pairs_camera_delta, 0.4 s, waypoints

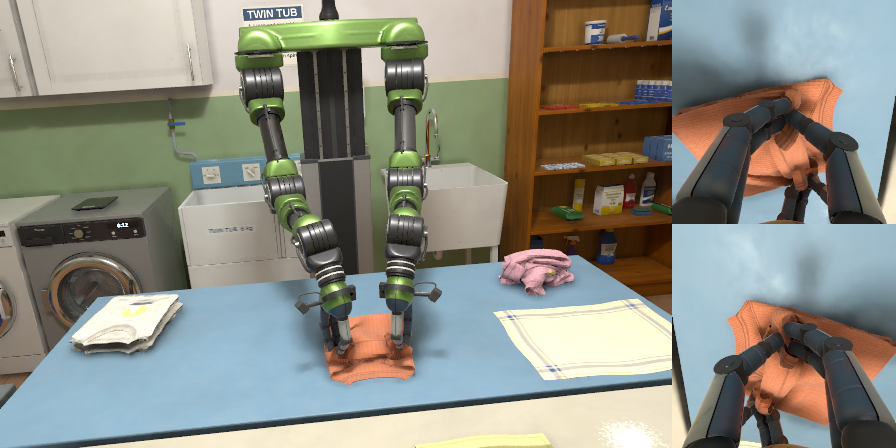R 5 262 1021, 6 95 31, -46 -25 85, 0, tips 0 -7 145, 12 8 147, -12 11 146. L 139 251 1029, 6 95 31, -31 31 -90, 0, tips 0 10 145, 12 -1 147, -12 -3 146. Base. Camera 1458, -6 -95 -31

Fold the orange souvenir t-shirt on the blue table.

R: position x=+0 y=+0 z=+0 grip=+51 thumb thumb_x=+0 thumb_y=-26 thumb_z=+0 index index_x=+0 index_y=+25 index_z=-1 middle middle_x=+0 middle_y=+22 middle_z=+0 | L: position x=+0 y=+0 z=+0 grip=+48 thumb thumb_x=+0 thumb_y=+23 thumb_z=+1 index index_x=+0 index_y=-30 index_z=+0 middle middle_x=+0 middle_y=-30 middle_z=+0 | base forward=+0 left=+0 turn_left=+0.0
